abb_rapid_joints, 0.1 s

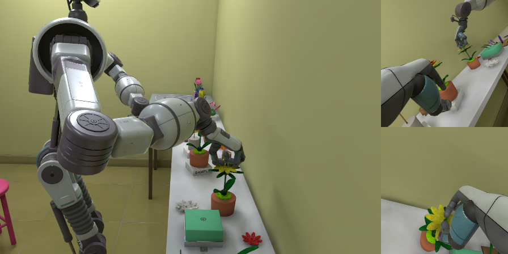R joints 7 74 -12 130 33 -70 81, 527 -409 189, 9 15 -98, 87 -50 0, 4, tips 25 40 133, 27 74 135, 9 54 85. L joints 66 63 -104 132 -35 -26 92, 442 40 134, 34 -43 -84, -52 66 -54, 16, tips 21 -33 153, 23 -83 155, 9 -54 93. Torso joints 557. Camera 31 -1378 692, 32 89 -31, 95 -32 4
T_ROB_R: MoveAbsJ [6.5,73.5,-12.2,129.6,33.5,-69.8,80.9], vmax, fine, tool0;
T_ROB_R: g_MoveTo 3.8;
T_ROB_R: Set_thumb [24.6,39.7,133.3];
T_ROB_R: Set_index [26.7,73.8,135.4];
T_ROB_R: Set_middle [8.8,54.2,85.4];
T_ROB_L: MoveAbsJ [66.4,62.7,-103.6,132.3,-35.3,-25.6,92.2], vmax, fine, tool0;
T_ROB_L: g_MoveTo 15.8;
T_ROB_L: Set_thumb [21.2,-32.8,153.0];
T_ROB_L: Set_index [22.7,-83.5,154.8];
T_ROB_L: Set_middle [8.8,-54.5,93.0];
Set_torso [556.5];

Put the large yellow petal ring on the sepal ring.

T_ROB_R: MoveAbsJ [6.3,73.0,-12.5,129.3,32.7,-69.6,80.9], vmax, fine, tool0;
T_ROB_R: g_MoveTo 0.9;
T_ROB_R: Set_thumb [24.2,41.1,132.1];
T_ROB_R: Set_index [26.6,71.3,134.3];
T_ROB_R: Set_middle [8.7,54.2,85.3];
T_ROB_L: g_MoveTo 15.5;
T_ROB_L: Set_thumb [21.3,-33.4,153.1];
T_ROB_L: Set_index [22.5,-83.2,154.7];
T_ROB_L: Set_middle [8.7,-54.5,92.6];
